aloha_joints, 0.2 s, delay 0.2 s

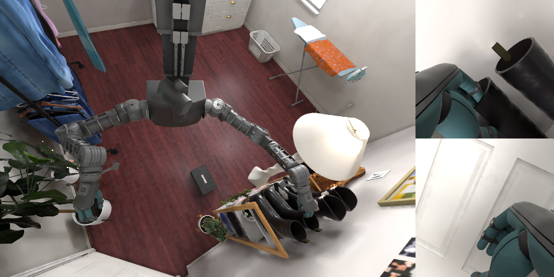R joints 93 66 -54 110 55 -84 57, 580 -355 1374, 47 3 -88, 84 -33 44, 31, tips 15 24 124, 23 70 125, 6 70 125, -10 40 67. L joints 77 54 -36 65 44 -63 3, 717 585 1291, 39 25 -89, -90 -12 -43, 10, tips 15 -32 123, 23 -61 124, 8 -54 125, -10 -40 60. Torso joints 384. Base. Camera 653 -65 2167, -39 22 -89, 15 97 17
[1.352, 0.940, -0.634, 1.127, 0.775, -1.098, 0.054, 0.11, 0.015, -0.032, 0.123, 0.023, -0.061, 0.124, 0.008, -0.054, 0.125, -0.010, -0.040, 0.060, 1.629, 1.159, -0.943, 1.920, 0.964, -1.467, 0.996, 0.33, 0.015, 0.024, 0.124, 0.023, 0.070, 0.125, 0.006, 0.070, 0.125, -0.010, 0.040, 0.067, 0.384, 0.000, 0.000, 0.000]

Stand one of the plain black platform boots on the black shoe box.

[1.340, 0.958, -0.627, 1.163, 0.779, -1.107, 0.067, 0.00, 0.018, -0.058, 0.112, 0.022, -0.051, 0.121, 0.005, -0.038, 0.116, -0.010, -0.041, 0.057, 1.628, 1.161, -0.943, 1.922, 0.965, -1.467, 0.996, 0.33, 0.015, 0.023, 0.124, 0.023, 0.070, 0.125, 0.006, 0.070, 0.125, -0.010, 0.040, 0.067, 0.384, 0.000, 0.000, 0.000]
